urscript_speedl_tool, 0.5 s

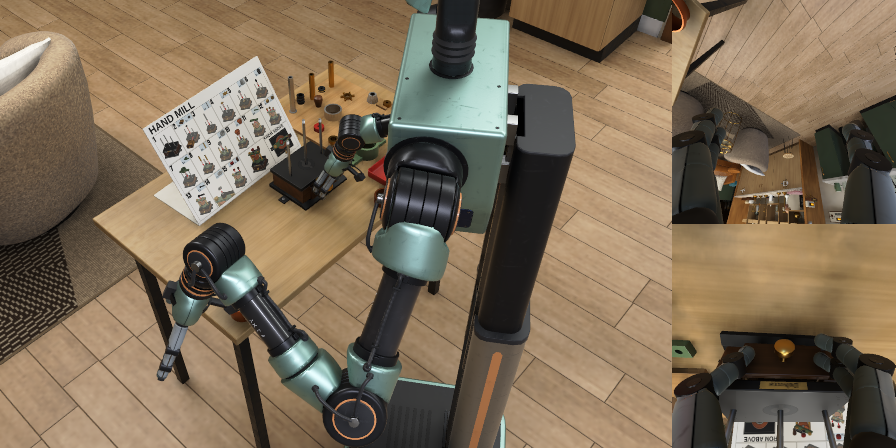R -47 1337 1410, -28 94 20, -58 0 -82, 66, tips 0 -42 146, 12 41 146, -12 41 146. L -302 987 678, -45 89 0, 0 0 -100, 126, tips 0 75 145, 12 -74 147, -12 -74 147. Base. Camera 1382, -2 73 69, 100 2 0

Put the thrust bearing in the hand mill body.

speedl(in_tool([0.009, -0.052, -0.077, 0.09, 0.04, 0.24]), a=5) # right
rq_move(183) # right
set_thumb([0.000, 0.033, -0.002]) # right
set_index([0.000, -0.029, 0.000]) # right
set_middle([0.000, -0.028, 0.000]) # right
speedl(in_tool([0.000, 0.001, 0.000, 0.00, 0.00, 0.00]), a=5) # left
rq_move(0) # left
set_thumb([0.000, 0.000, 0.000]) # left
set_index([0.000, 0.000, 0.000]) # left
set_middle([0.000, 0.000, 0.000]) # left
set_base([0.000, 0.000, 0.000])
